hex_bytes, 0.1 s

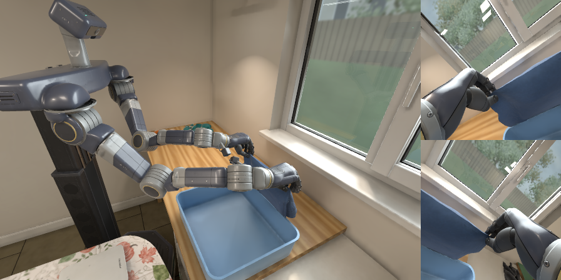R 262 444 516, 50 84 22, 76 -55 35, 1, tips 11 33 124, 21 49 125, 1 50 127, -13 47 122, -28 49 110. L 168 444 722, 49 84 22, -77 54 -35, 1, tips 18 -37 124, 23 -54 126, 4 -51 126, -13 -47 121, -27 -49 109. Base. Camera 1542, 0 46 89, 100 0 0

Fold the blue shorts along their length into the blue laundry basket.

7F777D7F18487F5802FFF7FC80E8038008008008008008008008008008008008008038807F47BF7F9804FEE800800800800800800800800800800800800800800800800800800
